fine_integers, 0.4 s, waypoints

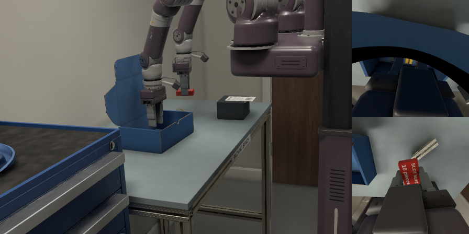R 498 -277 904, 1 0 -100, 32 -95 0, 45. L 483 1 851, 0 0 -100, -1 -100 0, 35. Base. Camera -290 1282 1266, 46 -85 -26, -89 -46 -6
49779,-27701,90422,30977,5133,119,4464,48265,103,85058,-31400,173,11,3464,0,0,0

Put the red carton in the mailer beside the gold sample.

47390,-16552,90422,31345,2437,140,4316,46826,7240,90058,-31024,5016,72,9377,27,11,-1
